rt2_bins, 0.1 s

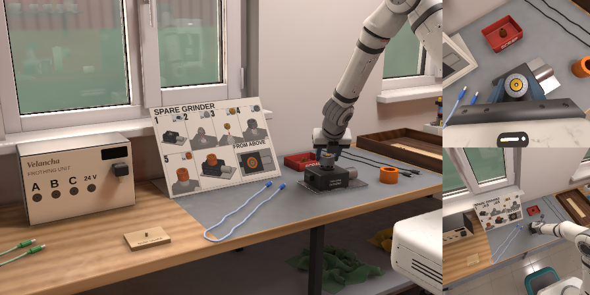R 642 -38 101, 52 -30 -80, -51 -86 0, 48. Base. Camera -434 893 525, 86 -44 -27, -46 -89 -2

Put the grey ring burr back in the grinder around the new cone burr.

0 128 128 125 128 128 128 168 128 128 128
